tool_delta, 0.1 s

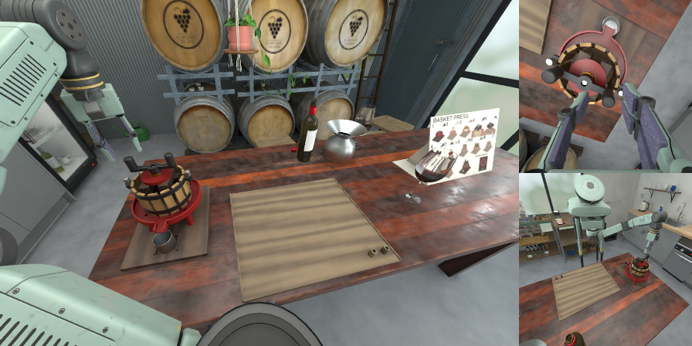R -356 243 388, -2 100 4, -81 0 -59, 48. Base. Head 0 40. Camera 555, 0 64 77, 100 0 0

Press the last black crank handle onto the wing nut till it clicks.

R543491494501493500518 B500500500
